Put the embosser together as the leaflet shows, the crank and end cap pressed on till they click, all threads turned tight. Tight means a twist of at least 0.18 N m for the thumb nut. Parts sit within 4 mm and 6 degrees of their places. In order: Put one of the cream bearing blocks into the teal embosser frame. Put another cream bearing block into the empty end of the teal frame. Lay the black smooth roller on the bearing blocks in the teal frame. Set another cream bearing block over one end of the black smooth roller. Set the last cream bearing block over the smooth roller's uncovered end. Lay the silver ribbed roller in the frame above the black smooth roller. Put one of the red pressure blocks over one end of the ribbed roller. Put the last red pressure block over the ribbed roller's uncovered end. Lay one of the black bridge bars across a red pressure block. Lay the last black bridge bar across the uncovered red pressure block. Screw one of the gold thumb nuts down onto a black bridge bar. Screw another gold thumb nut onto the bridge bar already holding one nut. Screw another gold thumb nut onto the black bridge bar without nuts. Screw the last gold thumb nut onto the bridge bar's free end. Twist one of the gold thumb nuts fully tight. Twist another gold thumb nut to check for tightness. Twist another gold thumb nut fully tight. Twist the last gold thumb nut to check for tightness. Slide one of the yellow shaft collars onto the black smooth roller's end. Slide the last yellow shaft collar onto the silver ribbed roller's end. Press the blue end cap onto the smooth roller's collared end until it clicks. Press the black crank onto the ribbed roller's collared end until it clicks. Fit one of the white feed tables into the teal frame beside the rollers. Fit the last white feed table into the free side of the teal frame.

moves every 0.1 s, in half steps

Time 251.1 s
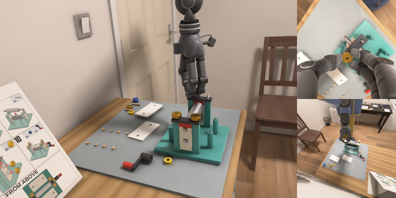C523 R525567431500600501517501401015t500479677i515517678m485515677e565453527

R504498498500592500500
R506498496500592500500
R504496496500592500500e502492500
R504498496500590500500e504474496
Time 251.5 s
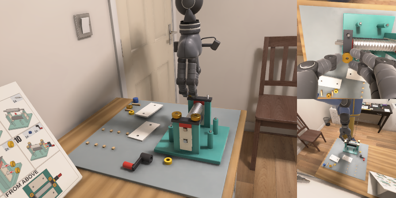C523 R526567432501600500458501409015t500479677i515517678m485516677e565454527

R506496494500590500500
R504498494500592500500
R504498494500594500500e498520506
R504496494500574500500
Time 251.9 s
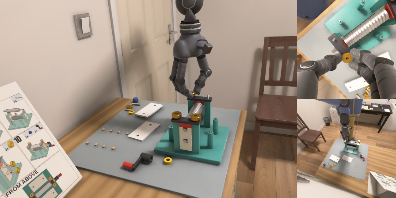C523 R526567431501600500410501457015t500479677i515517678m485516677e565454527

R504498494500536500500t500513495i500491497m500495498
hold
hold
R502498498500500500500
hold
